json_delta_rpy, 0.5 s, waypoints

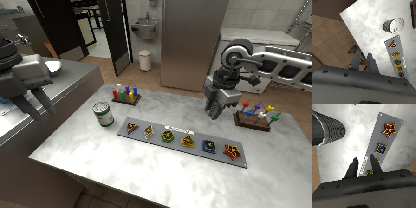R 445 -180 121, 0 0 -100, -96 -28 0, 35. L 315 285 233, 0 0 -100, 59 -81 0, 20. Base. Head 3 43. Camera 123 4 451, 73 4 -68, 5 -100 0

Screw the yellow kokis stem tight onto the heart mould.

{"right": {"position": {"x": 52.3, "y": -192.3, "z": 20.9}, "rotation": {"roll": -0.2, "pitch": 0.1, "yaw": 12.0}}, "left": {"position": {"x": 0.0, "y": -0.1, "z": 0.1}}}
